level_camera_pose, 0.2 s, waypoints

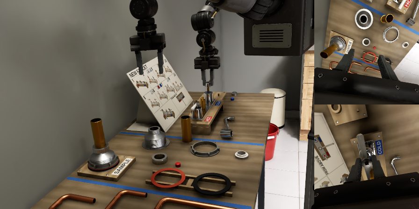R 199 404 1398, 0 100 1, 92 1 -39, 25. L -45 234 1030, 0 100 0, 98 0 -22, 59. Base. Camera 553, -3 33 94, 99 10 0
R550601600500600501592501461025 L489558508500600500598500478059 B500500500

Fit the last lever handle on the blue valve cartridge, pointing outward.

R550606600500600500592500461000 L489559508499600500598501478059
